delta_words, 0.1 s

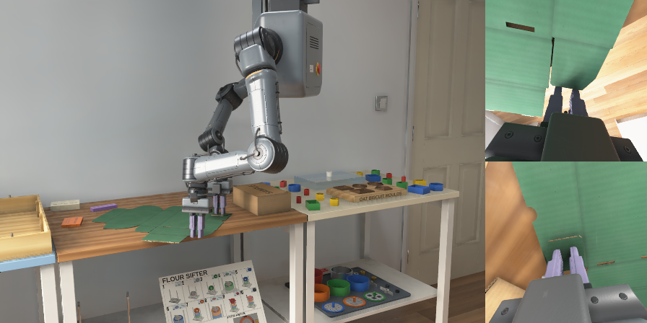R -96 494 1834, -1 100 -1, -97 0 24, 16. L -162 503 1573, -4 99 -14, 97 0 -24, 16. Base. Camera 515, 0 16 99, 100 2 0

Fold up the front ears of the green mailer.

R right 4 down 11 away 2 tipaway 1 L right 2 up 3 away 7 tipaway 1 open 1 B500500500
